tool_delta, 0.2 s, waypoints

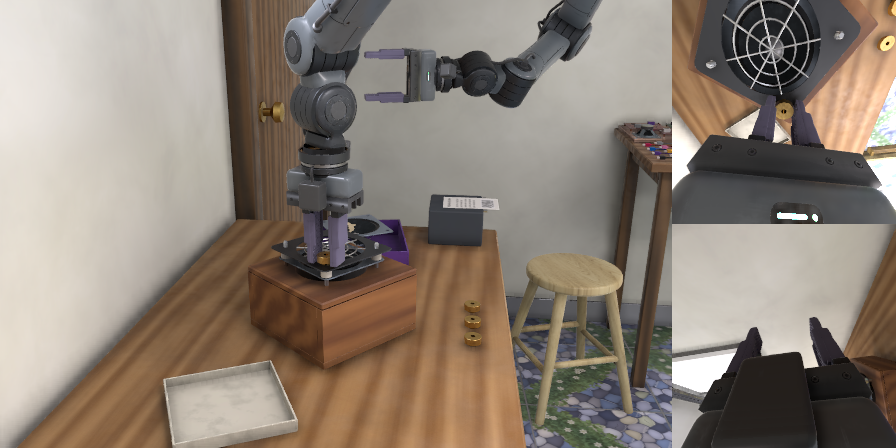R 65 163 1340, -100 0 -7, 0 100 0, 70. L -20 355 896, 0 100 0, 89 0 -45, 25. Base. Camera 508, -1 33 94, 100 2 0

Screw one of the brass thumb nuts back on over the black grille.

R499500500 L499500500500500537510
